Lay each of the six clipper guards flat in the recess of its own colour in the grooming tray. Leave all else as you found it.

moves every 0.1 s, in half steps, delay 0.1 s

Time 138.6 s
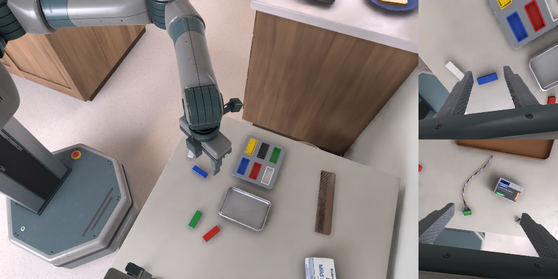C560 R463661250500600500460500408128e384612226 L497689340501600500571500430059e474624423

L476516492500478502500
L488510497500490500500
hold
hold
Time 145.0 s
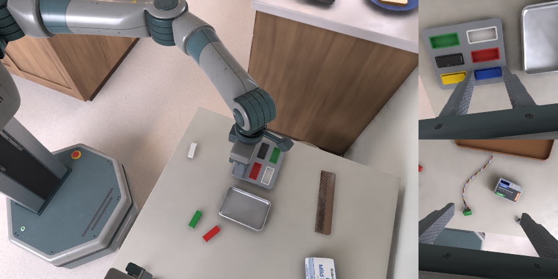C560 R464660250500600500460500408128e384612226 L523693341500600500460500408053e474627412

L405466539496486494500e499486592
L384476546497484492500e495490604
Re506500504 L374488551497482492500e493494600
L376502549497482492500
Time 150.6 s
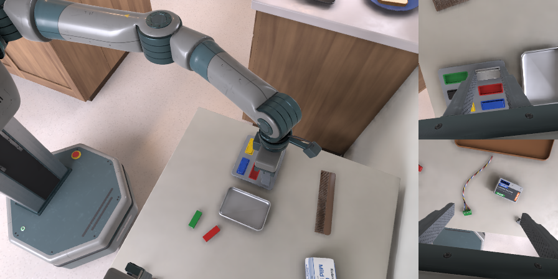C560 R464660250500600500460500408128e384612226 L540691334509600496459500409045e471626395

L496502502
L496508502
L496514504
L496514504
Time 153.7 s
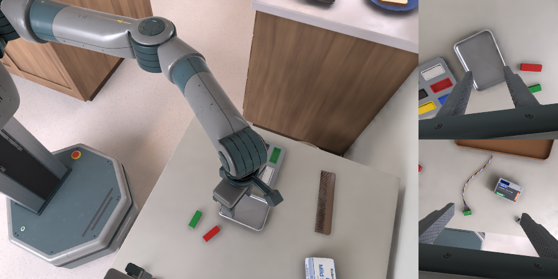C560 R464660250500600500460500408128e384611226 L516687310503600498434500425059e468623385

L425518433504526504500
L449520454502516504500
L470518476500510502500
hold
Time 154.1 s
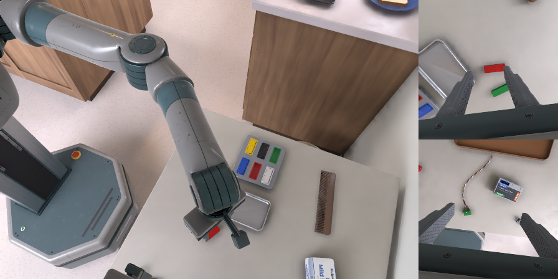C560 R463660250500600500460500408128e384611226 L502690297501600500423500436059e464625374

L494504500
hold
hold
hold
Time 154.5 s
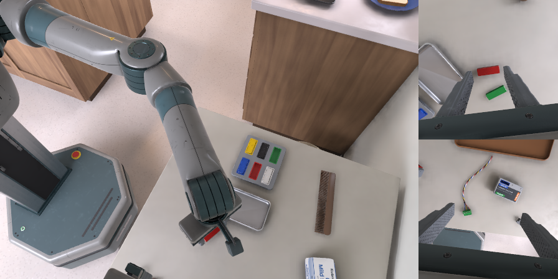C560 R464660250500600500460500408128e384611226 L501692296500600500422500438059e463626373

hold
hold
L500498504
L502498506
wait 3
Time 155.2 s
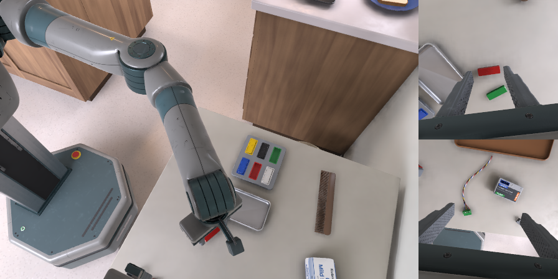C560 R464660250500600500460500408128e384611226 L501692296500600500422500438059e464626373

L498504502
L496512500
L496518500
L496518502
L498514502
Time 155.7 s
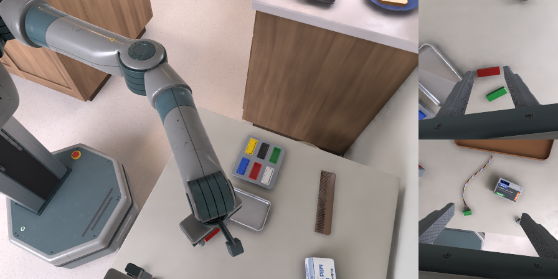C560 R464660250500600500460500408128e384611226 L501693295500600500422500438059e463627373

L498510504
L498506504
hold
hold
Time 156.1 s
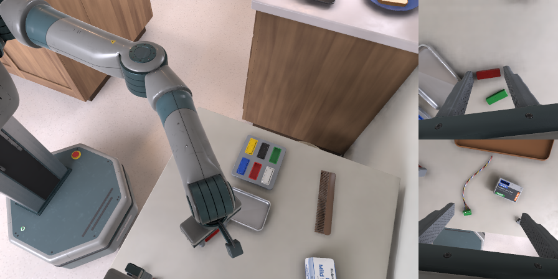C560 R464660250500600500460500408128e384611226 L501696295500600500422500438059e463629373

L498498502500500500481
hold
hold
L498498504500500500492
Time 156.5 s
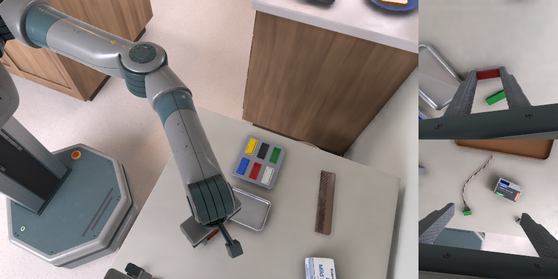C560 R464660250500600500460500408128e384611226 L501696295500600500422500438045e463629373

L498498504500500500490
L498498504500500500490
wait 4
L500486504
L501474508500498500500
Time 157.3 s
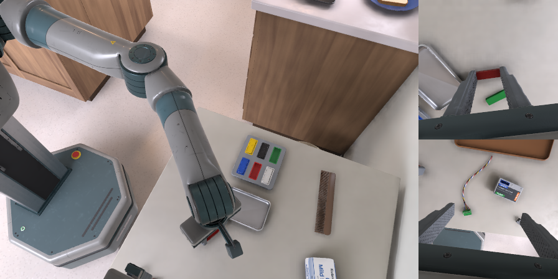C560 R464660250500600500460500408128e384611226 L501696295500600500422500438045e463629372

L514462525500492500500
L531458548500486500500
L553460576500476500500
L567466599500470500500
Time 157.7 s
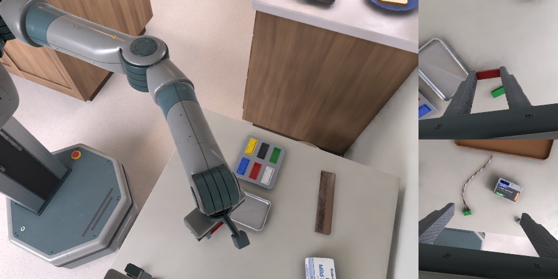C560 R463660250500600500460500408128e384611226 L504690300500600500425500434045e464627375

Re506502504 L578478612500464500500e527488570
L580488618500462500500e525492568
L582496618500462500500e520498564
L580502616500464500500e516506555
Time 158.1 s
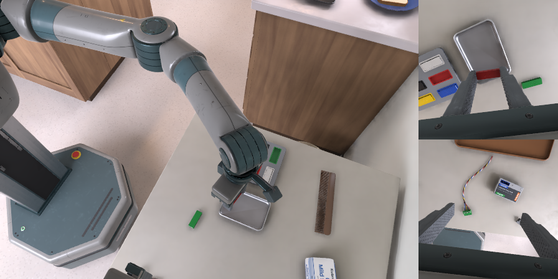C560 R464660250500600500460500408128e384611226 L517687318500600500440500420045e469624388

L573512603500468500500e509506543
L560516588500472500500e508510531
L542518561502480498500
L523518540502488498500
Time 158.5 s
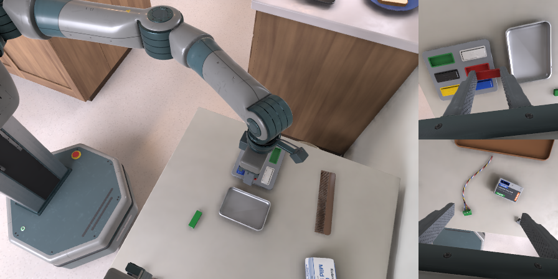C560 R464660250500600500460500408128e384611226 L529689335499600500456499410045e472625397

L509514521
L501506510
hold
L498498502
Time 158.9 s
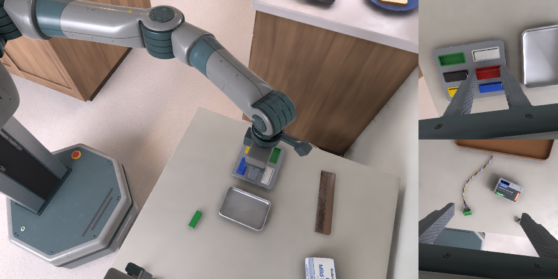C560 R464660250500600500460500408128e384611226 L532691338500600501459501409045e472626400

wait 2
L498498502498498500500
hold
L498502502
L496508502
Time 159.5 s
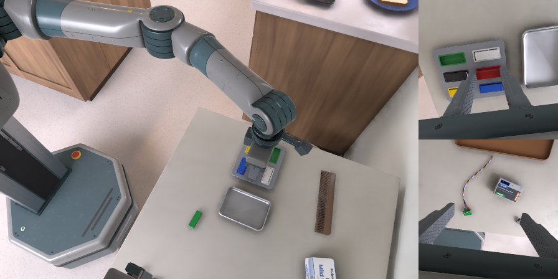C560 R464660250500600500460500408128e384611226 L532692338500600500460500408045e472626400

L496514500
L498514500
L498510502
L498506502
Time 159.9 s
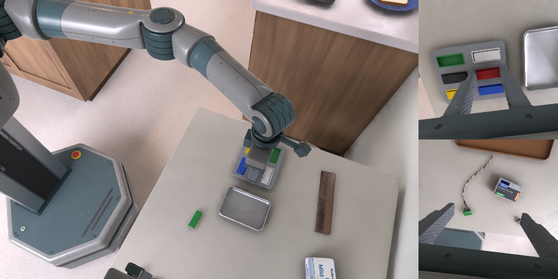C560 R464660250500600500460500408128e384611226 L532694338500600500460500408045e472627400

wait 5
L496500502
hold
L496498500
hold
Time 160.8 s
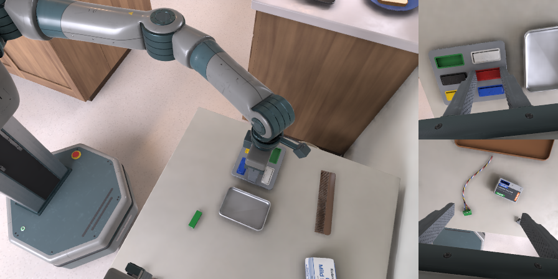C560 R464660250500600500460500408128e384611226 L532695338500600500460500408045e472628400

hold
L496498502
hold
L498498504500500500510
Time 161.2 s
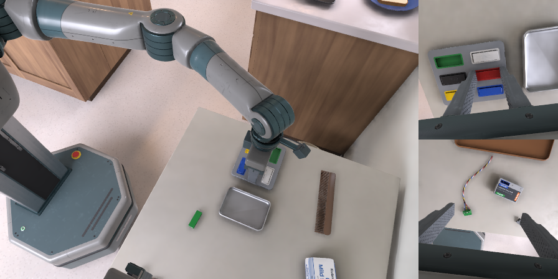C560 R464660250500600500460500408128e384611226 L531695338500600500460500408045e472628400

L498498502500500500508
hold
hold
L496496502
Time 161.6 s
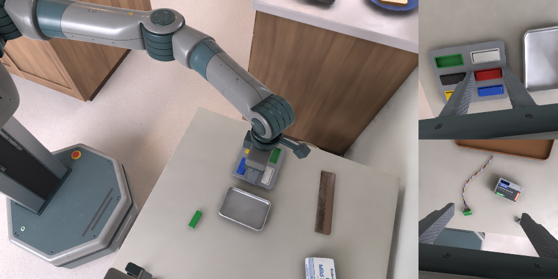C560 R464660250500600500460500408128e384611226 L532695338500600500460500408053e472628400

L496488502
L492478499
L475466484500502498500
L452462467498504496503
L426464445498506496500
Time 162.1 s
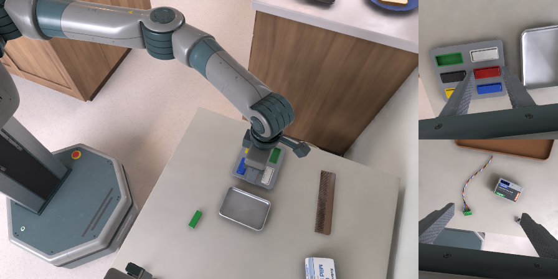C560 R464660250500600500460500408128e384611226 L530692337500600500460500408053e472627400

L405470429496506494500e500488496
L394480418496508494500e497492488
L388488414496508494503e496498476
L386498414496508494500e494506466
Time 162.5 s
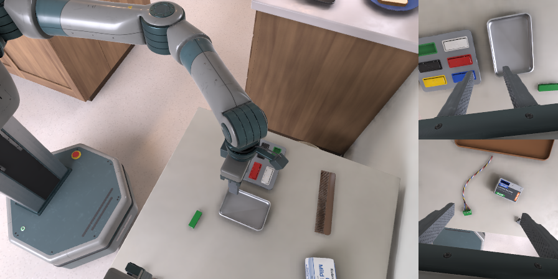C560 R464660250500600500460500408128e384611226 L517687326504600499457501410056e473625402

L388504414494508494500e491510459
L399512425e491512459
L414516436496506498500e491514459
L439518456498504498500
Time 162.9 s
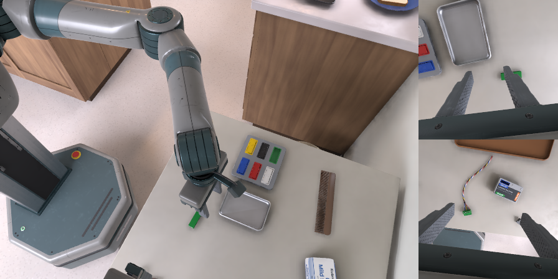C560 R463661250500600500460500408128e384611226 L499688311508600496453501412059e472625396

L462520475
L481514489
L492506497498500500500
hold
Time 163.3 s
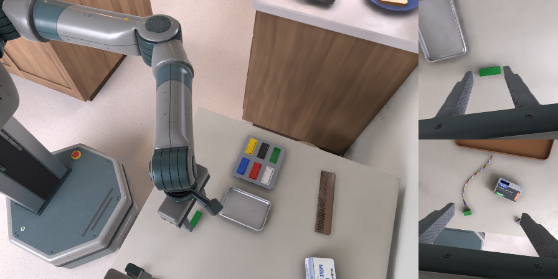C560 R464660250500600500460500408128e384611226 L491691305509599496451501413059e471627392

hold
hold
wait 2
L502498504
hold
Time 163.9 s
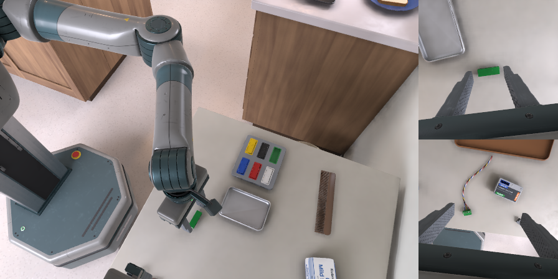C560 R464660250500600500460500408128e384611226 L490691305509599495451500413059e471627393

hold
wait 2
L498504500
L498512498
L496518498
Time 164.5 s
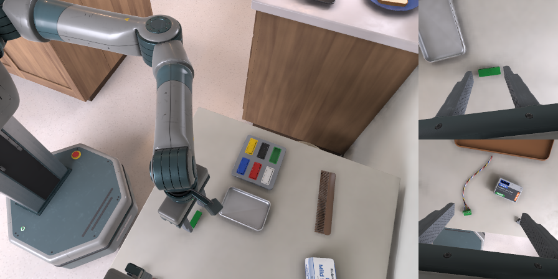C560 R464660250500600500460500408128e384611226 L491691305509599495451500413059e471627393

L498520500
L498516502
L498510502
L498504502
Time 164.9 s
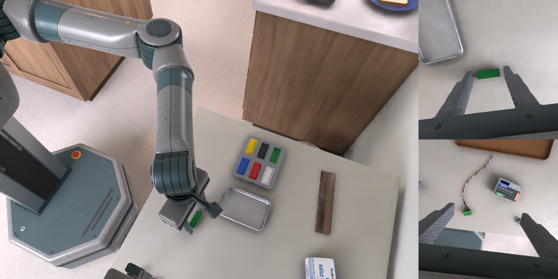C560 R464660250500600500460500408128e384611226 L491695304509599495451500413059e471629392

hold
hold
L500498502500500500481
hold
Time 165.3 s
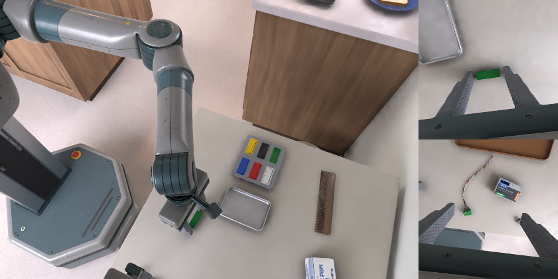C560 R464660250500600500460500408128e384611226 L490696304509599495451500413059e471630392

hold
hold
hold
L498498502500500500490
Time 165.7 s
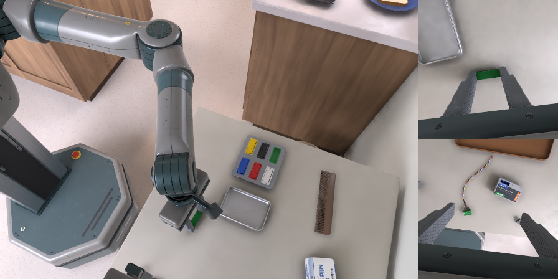C560 R464660250500600500460500408128e384611226 L491696304509599495451500413046e471630392

hold
hold
L500486504
L505474508
L526462524
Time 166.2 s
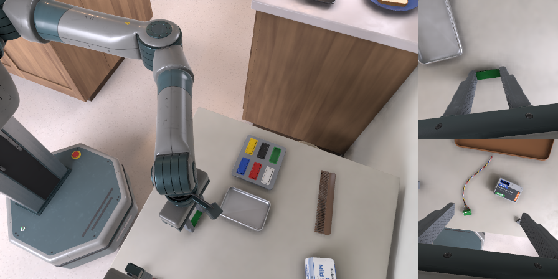C560 R464660250500600500460500408128e384611226 L491695304509599495451500413045e470630392

L551460544500498500500
L581464568500496500500e511482543
L602470583500494500500e510484551
L616478594500494500500e508488551
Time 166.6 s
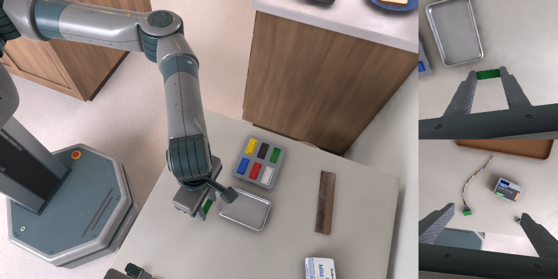C560 R464660250500600500460500408128e384611226 L500689312509599495452500412045e472627396

L619484599500494500500e507490545
L619492599500494500500
L619496599500494498500
L619500599500494498500
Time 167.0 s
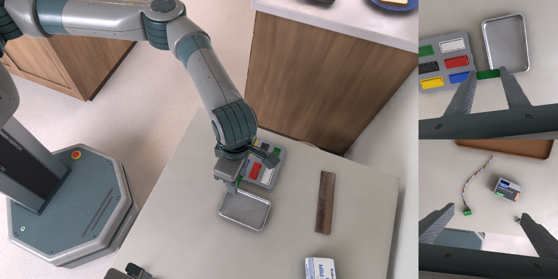C560 R464660250500600500460500408128e384611226 L520687328508600496455500410045e473624405

L617504599500494498500
L606512590500494498500
L591516577
L564520555502496498500
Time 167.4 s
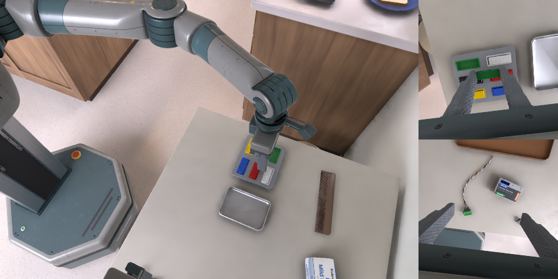C560 R464660250500600500460500408128e384611226 L540688344508600495459499409045e473625408

L540518535
L517514517
hold
hold
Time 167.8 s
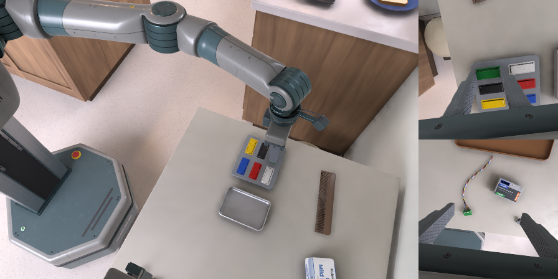C560 R464660250500600500460500408128e384611226 L547691350509600496460500408045e473627405

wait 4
L494496498
hold
hold
hold
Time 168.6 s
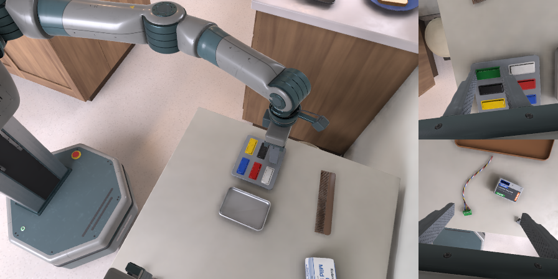C560 R464660250500600500460500408128e384611226 L547691349509600496460500408045e473627404

L496498502
hold
L496500502
L496504502
L496510502
L496512502
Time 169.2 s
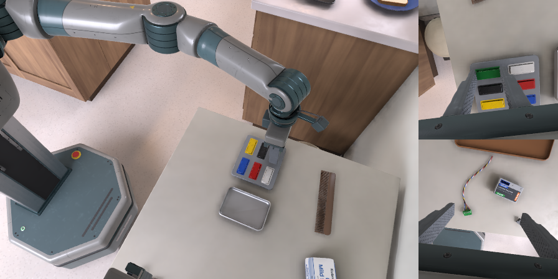C560 R464660250500600500460500408128e384611226 L547691349509600496460500408045e473627404

L496514502
L496510502
L496508502
hold
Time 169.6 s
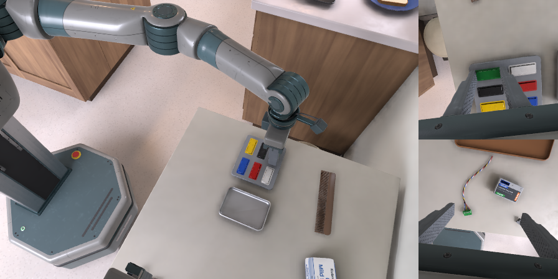C560 R464660250500600500460500408128e384611226 L547694349509600496460500408045e473628405

hold
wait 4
L496498504
hold
hold
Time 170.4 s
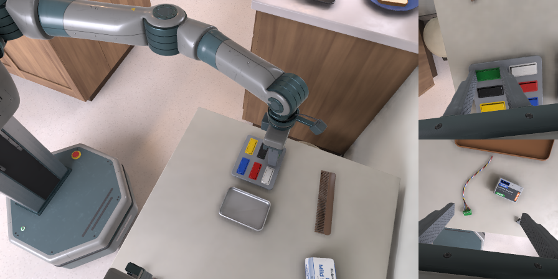C560 R464660250500600500460500408128e384611226 L547694349509600496460500408045e473629405

hold
L498498502500500500510
L498498502500500500508
hold
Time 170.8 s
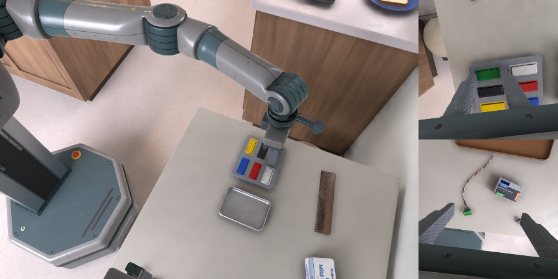C560 R464660250500600500460500408128e384611226 L547694350509600496460500408050e473629405

hold
hold
L496490502e499490488
L494478502
L488456505
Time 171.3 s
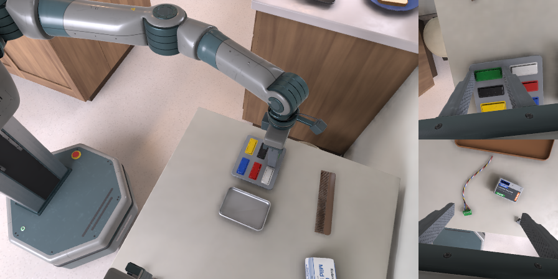C560 R464660250500600500460500408128e384611226 L547694349509600496460500409053e473628405

L477438508
L459424517
L442420524
L436424528
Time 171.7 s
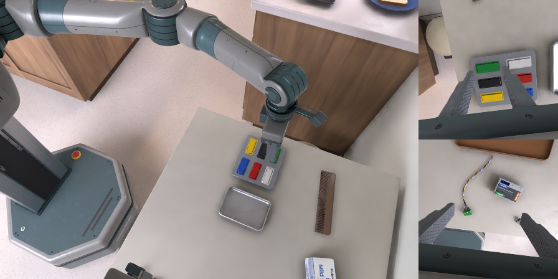C560 R464660250500600500460500408128e384611226 L544686350509600497460501408053e474624410

L438434526
L455450519
L471464512
L484478505
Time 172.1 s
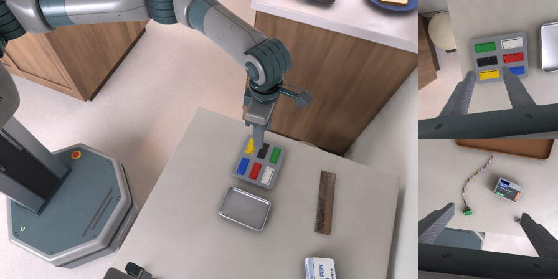C560 R464660250500600500460500408128e384611226 L534674354510599496460501408053e474619422

hold
hold
hold
L498498502
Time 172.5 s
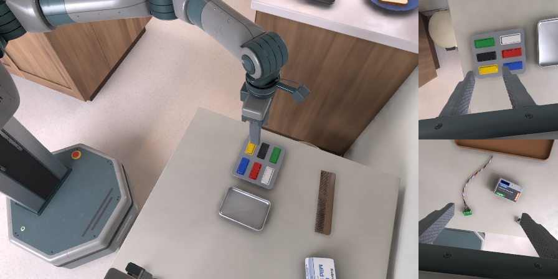C560 R464660250500600500460500408128e384611226 L533672355509600496460500408053e474618424

hold
hold
hold
hold
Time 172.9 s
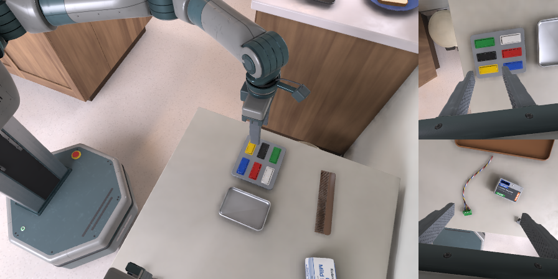C560 R464660250500600500460500408128e384611226 L533672355509600496460500408053e474618424

hold
hold
hold
hold
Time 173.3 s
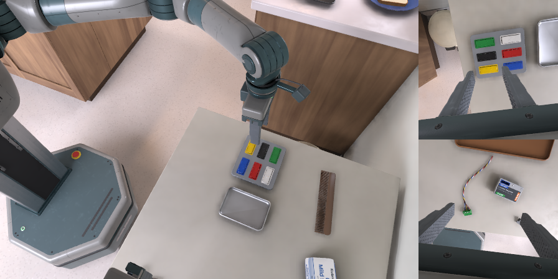C560 R464660250500600500460500408128e384611226 L533672355509600496460500408053e474618424

done
